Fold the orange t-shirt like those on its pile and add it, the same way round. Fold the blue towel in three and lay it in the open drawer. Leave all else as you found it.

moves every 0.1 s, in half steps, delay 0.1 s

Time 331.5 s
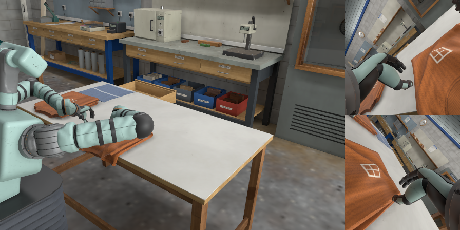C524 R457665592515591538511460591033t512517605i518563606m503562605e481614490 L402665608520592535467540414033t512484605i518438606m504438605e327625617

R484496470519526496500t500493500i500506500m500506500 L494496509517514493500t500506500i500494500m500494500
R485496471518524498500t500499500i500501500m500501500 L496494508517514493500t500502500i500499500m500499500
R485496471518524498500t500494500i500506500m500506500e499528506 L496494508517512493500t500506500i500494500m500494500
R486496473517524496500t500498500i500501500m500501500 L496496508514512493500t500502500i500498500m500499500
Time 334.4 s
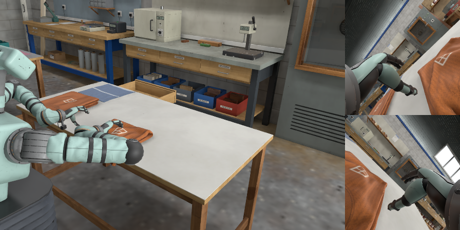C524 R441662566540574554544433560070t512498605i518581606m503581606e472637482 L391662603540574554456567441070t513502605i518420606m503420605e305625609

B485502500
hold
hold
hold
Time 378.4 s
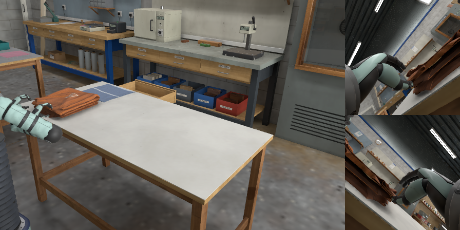C524 R328676656547546576524411539037t513514605i518564605m503564605e364669573 L285676685547546575476589461036t513485605i518437605m504437605e195670683

hold
hold
hold
hold
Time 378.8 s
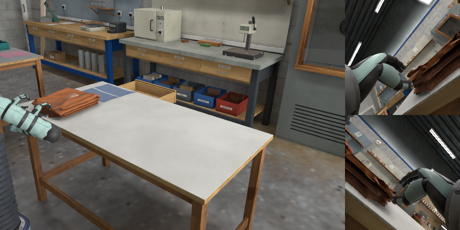C524 R328675655547546576524411539037t513514605i518564605m503564605e364669573 L284675685547545575476589461036t513485604i518437605m504437605e195671683

R503488501498500501500 L497488502498500501500
R509480504495500503500 L494480510495500503500
R514468508490500506500 L493468520490500506500
R520458511486502508500 L490460527487500510500
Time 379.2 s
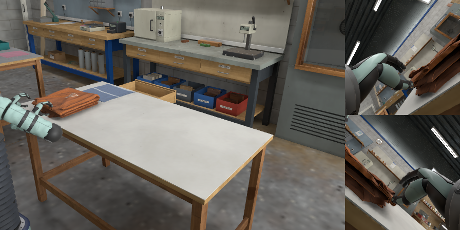C524 R329673656546549574526413541037t513514605i518564605m503564605e365668573 L284673687547549574474587459036t513485604i518437605m504437605e194669684

R524452514484502509500e518466508 L488454530485500511500e484460523
R526452513484500512500e522462510 L487450533483500510500e485456525
R525456511482500513500e520464507 L488456530481500511500e484458521
R524462509481500511500t500501500e516468504 L487462529482500513500e485460518
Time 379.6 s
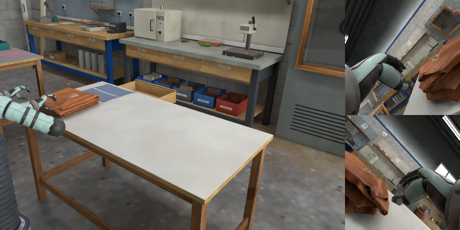C524 R335664659542561567533421552037t513514605i518564605m503564605e369661574 L281664694542561567467579448036t513485604i518437605m504436605e190661688

R525468507481500511500i500499500m500499500e515466503 L487470529482500513500e483460515
R525476504482502513500t500502500e516466500 L487476526482500513500t500499500m500501500e485462513
R529480502479502515500t500501500 L486478527480498514500e485458514
R531480501476500514500t500501500 L485480530477498516500
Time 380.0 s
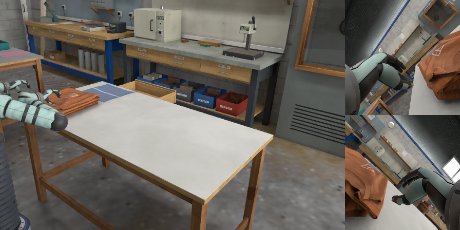C524 R340659661536574557540433562035t513516605i518563605m503563605e373654575 L278659700536574557460567438035t513485604i518437605m504437605e187652692

R531480498474500515500 L485480530473500518500i500501500
R533480497473500518500t500501500 L485480530473500518500i501500500
R533480497472500519500i500499500m500499500 L484482528473500518500i500501500
R535482496472500519500i500501500m501500500 L484482528471500517500
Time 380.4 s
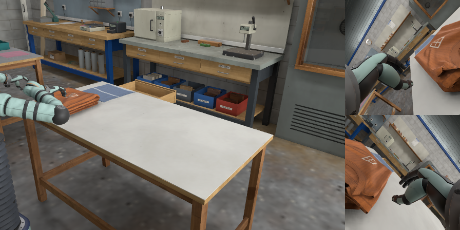C524 R347655661526588540547452574034t513516605i518563605m503563605e376644573 L275656706525588541453548426034t513484604i518437605m504437605e183642694

R532484495473500518500i500499500m500499500 L484482528472500516500t500495500i499503500m500502500
R530486496475500517500t500501500i500501500 L486484527475500517500t500499500i500501500m500501500
R529486495477500516500i500498500m500499500 L486486524477500516500t500495499i500503499m500502499
R527488494479500515500m500499500 L489488520479500515500t499500500i501500500m500501500
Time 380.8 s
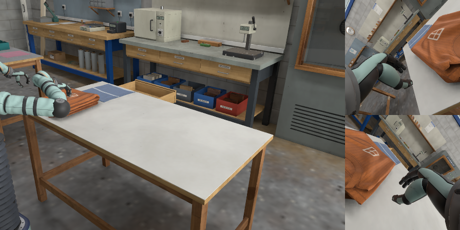C524 R354653660514597521552475582033t513517605i518563605m503562605e379634571 L271653712514597522448525418031t513482605i518439605m504439605e180632695

R521490497481500511500 L489490518482500513500
R519490496484500509500t500501500i500501500 L492492514484500509500t500501500i500499500
R511492496490500506500i500499500m500499500 L493492508490500506500t500501500
R507494496493500504500 L496494505493500504500
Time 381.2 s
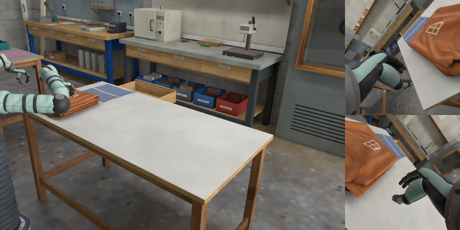C524 R359652659505600508553491584031t513518605i518562605m503561605e379629571 L269652715505600508447510416030t513482604i518439605m504439605e181628696

Ri500499500
Li500500501
hold
hold
B500502499
